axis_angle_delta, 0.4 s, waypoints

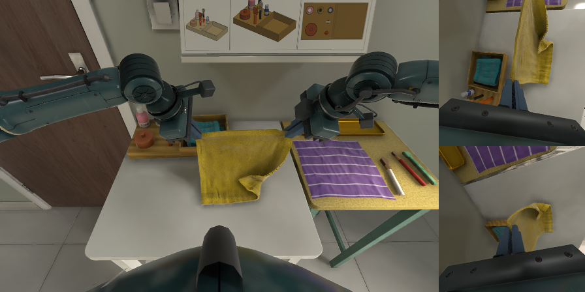R 487 -180 203, 37 29 -88, -93 7 -37, 4. L 484 58 201, 36 -32 -88, -93 0 -38, 3. Base. Head 0 46. Camera 110 0 539, 70 0 -72, 0 -100 0

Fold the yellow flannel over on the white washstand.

right position: 3.0 3.5 6.1; rotation: -0.21 -0.52 0.83 4.8; gripper: 0.0
left position: 3.0 3.6 6.1; rotation: 0.35 -0.93 0.11 1.4; gripper: 0.5
base: 0.0 0.0 0.0
head: 0.0 -0.1
